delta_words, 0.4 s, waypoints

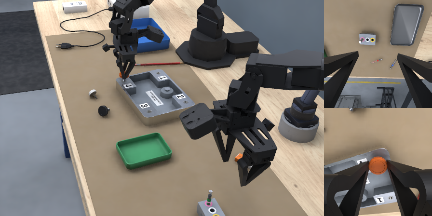R -79 642 1072, 1 100 0, -23 0 97, 29. L 157 520 549, -3 100 -4, 34 -3 -94, 66. Camera 1552, 3 58 81, 100 -5 0

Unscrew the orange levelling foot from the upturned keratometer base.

R right 0 ccw 14 open 15 L right 0 tipaway 0
